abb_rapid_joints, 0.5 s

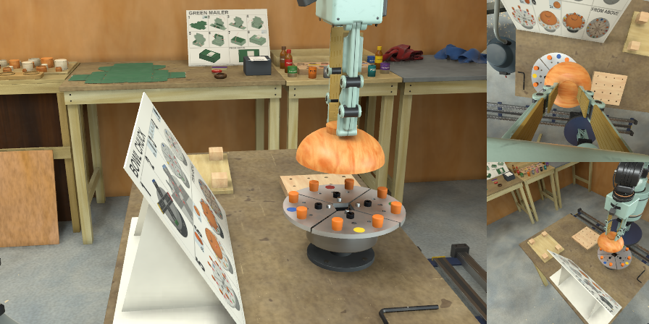R joints -21 37 79 -1 65 22, 839 313 245, 0 -1 -100, -1 -100 1, 52. Torso joints 30. Base. Camera 1117 1251 507, -11 -94 -34, -99 11 -1
MoveAbsJ [-21.4,37.2,78.8,-0.7,64.5,22.1], vmax, fine, tool0;
g_MoveTo 52.1;
Set_torso [30.4];
Set_base [0.0,0.0,0.0];

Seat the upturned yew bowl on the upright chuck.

MoveAbsJ [-23.9,40.2,77.7,0.0,62.2,24.2], vmax, fine, tool0;
g_MoveTo 42.9;
Set_base [-0.1,0.0,0.0];
